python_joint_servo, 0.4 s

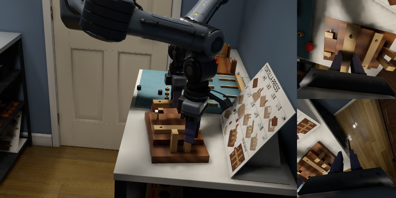R joints 101 63 -117 118 -73 -3 -27, 400 -331 204, 0 0 -100, -17 -99 0, 24. L joints 86 6 -113 115 -70 -13 39, 292 2 131, 0 0 -100, 37 -93 0, 29. Torso joints 691. Base. Camera 483 -1231 759, -21 87 -45, 96 26 5
right.servo_j([1.769, 1.093, -2.037, 2.053, -1.271, -0.049, -0.469])
right.gripper.move(0.024)
left.servo_j([1.503, 0.108, -1.976, 2.000, -1.219, -0.230, 0.676])
left.gripper.move(0.029)
torso.move(0.691)
base.move(0.000, 0.000, 0.000)

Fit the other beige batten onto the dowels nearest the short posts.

right.servo_j([1.771, 1.095, -2.036, 2.054, -1.273, -0.048, -0.470])
left.servo_j([1.469, 0.073, -2.019, 1.942, -1.179, -0.257, 0.637])
left.gripper.move(0.000)
